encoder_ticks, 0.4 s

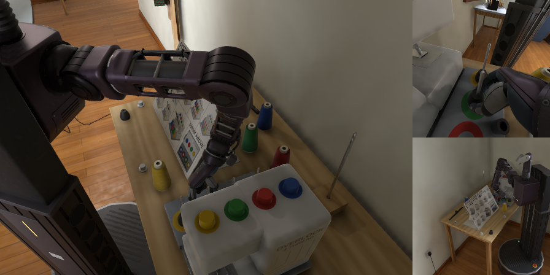R joints 14 105 -81 117 100 -57 -107, 43 -428 72, -34 -36 -87, -51 85 -16, 28, tips 13 17 104, 20 56 105, 6 58 105, -8 36 47, -18 35 43. Torso joints 635. Base. Camera -359 -572 769, 66 23 -72, 30 -95 -2
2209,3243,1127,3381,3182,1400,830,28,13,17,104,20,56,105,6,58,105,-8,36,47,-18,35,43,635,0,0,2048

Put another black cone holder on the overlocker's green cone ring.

2200,3203,1118,3346,3167,1415,834,14,14,29,101,19,51,104,6,50,103,-8,35,47,-17,34,43,635,0,0,2048
